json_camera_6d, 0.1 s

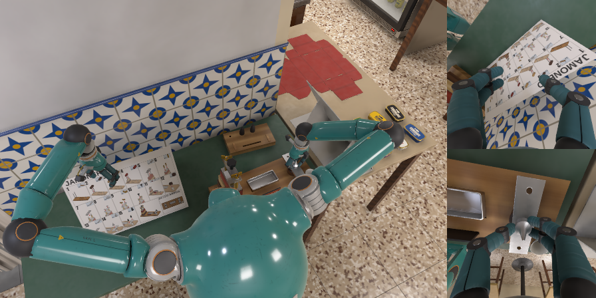R 310 67 1466, 1 57 82, 81 -49 33, 18, tips 0 -18 145, 12 18 146, -12 18 147. L -413 99 1148, 1 57 82, -95 -26 19, 59, tips 0 39 145, 12 -38 147, -12 -38 147. Base. Camera 1336, -1 -57 -82
{"right": {"position": [0.310, 0.067, 1.466], "rotation": [-0.591, -0.662, 0.461, 0.806, -0.491, 0.330], "gripper": 0.018, "thumb": [0.000, -0.018, 0.145], "index": [0.012, 0.018, 0.146], "middle": [-0.012, 0.018, 0.147]}, "left": {"position": [-0.413, 0.099, 1.148], "rotation": [-0.320, 0.778, -0.541, -0.947, -0.257, 0.191], "gripper": 0.059, "thumb": [0.000, 0.039, 0.145], "index": [0.012, -0.038, 0.147], "middle": [-0.012, -0.038, 0.147]}, "base": [0.000, 0.000, 0.000]}

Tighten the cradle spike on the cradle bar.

{"right": {"position": [0.310, 0.065, 1.466], "rotation": [-0.126, -0.818, 0.561, 0.992, -0.106, 0.069], "gripper": 0.003, "thumb": [0.000, -0.003, 0.139], "index": [0.012, 0.007, 0.142], "middle": [-0.012, 0.004, 0.142]}, "left": {"position": [-0.413, 0.099, 1.148], "rotation": [-0.320, 0.778, -0.541, -0.947, -0.257, 0.191], "gripper": 0.060, "thumb": [0.000, 0.039, 0.145], "index": [0.012, -0.038, 0.147], "middle": [-0.012, -0.039, 0.147]}, "base": [0.000, 0.000, 0.000]}
